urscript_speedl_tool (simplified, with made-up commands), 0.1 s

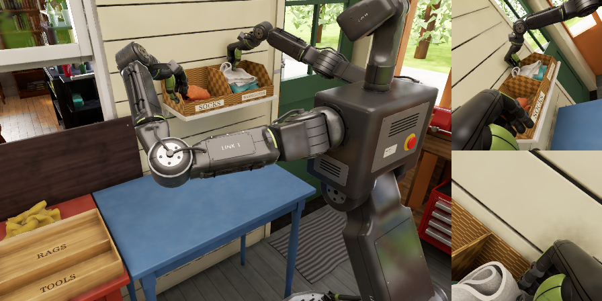R 16 307 1401, -26 96 14, -67 -28 69, 0, tips 11 33 124, 21 48 125, 2 50 127, -12 47 122, -28 49 109. L -147 288 927, 16 92 35, -39 38 -84, 28, tips 15 -25 124, 21 -68 125, 4 -69 125, -12 -69 122, -28 -71 109. Base. Camera 1536, -1 46 89, 100 2 0

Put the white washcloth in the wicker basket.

right: speedl(in_tool([0.001, -0.002, -0.012, 0.00, -0.05, -0.01]), a=5)
right: rq_move(246)
right: set_thumb([-0.010, -0.159, 0.050])
right: set_index([0.006, 0.133, 0.031])
right: set_middle([-0.002, 0.123, 0.029])
right: set_ring([-0.005, 0.076, -0.004])
right: set_little([-0.001, 0.065, 0.001])
left: speedl(in_tool([0.000, 0.000, 0.000, 0.00, 0.00, 0.00]), a=5)
left: rq_move(180)
left: set_thumb([0.000, 0.000, 0.000])
left: set_index([0.000, 0.000, 0.000])
left: set_middle([0.000, 0.000, 0.000])
left: set_ring([0.000, 0.000, 0.000])
left: set_little([0.000, 0.000, 0.000])
set_base([0.000, 0.000, 0.00])
